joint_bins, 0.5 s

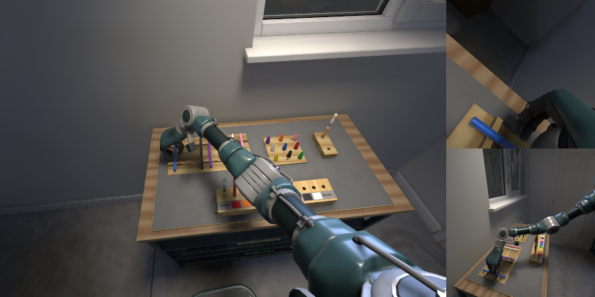R joints 50 -2 -36 43 57 -66 -70, 636 95 66, 11 0 -99, 7 100 0, 18, tips 14 30 124, 24 63 125, 6 63 125, -10 40 66, -22 39 60. Torso joints 822. Base. Head -10 52. Camera 129 -13 716, 60 -11 -79, -17 -98 0

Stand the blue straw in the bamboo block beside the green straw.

131 126 124 121 130 131 124 49 128 128 128 128 128 128 128 128 128 128 128 128 128 128 128 128 128 128 128 128 128
